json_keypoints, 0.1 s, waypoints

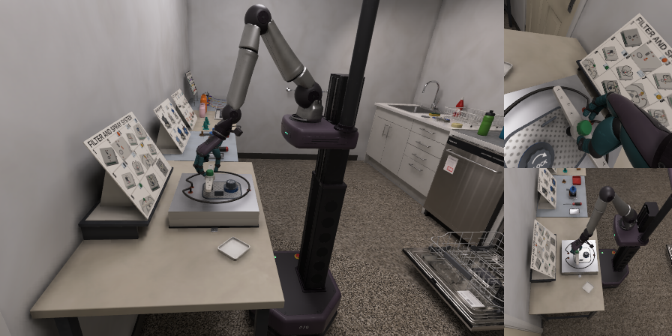R 469 162 157, -6 -4 -100, 89 45 -7, 38, tips 15 20 124, 24 73 125, 7 74 125, -10 40 65, -22 39 59. Base. Camera 415 1124 589, -11 -91 -40, -99 9 6
{"arm": {"points": [475.5, 166.4, 276.6, 442.7, 148.9, 158.8, 494.6, 174.9, 154.8], "thumb": [15.0, 20.2, 123.8], "index": [23.7, 73.1, 125.3], "middle": [6.6, 73.6, 125.0], "ring": [-9.6, 40.2, 65.4], "little": [-21.6, 39.4, 59.1]}, "base": [0.0, 0.0, 0.000]}

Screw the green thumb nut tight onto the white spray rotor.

{"arm": {"points": [473.1, 167.6, 277.9, 452.3, 138.4, 159.7, 486.0, 186.8, 156.5], "thumb": [14.8, 20.3, 123.8], "middle": [6.6, 73.6, 125.1], "ring": [-9.6, 40.2, 65.6], "little": [-21.4, 39.4, 59.1]}, "base": [0.2, 0.1, 0.000]}
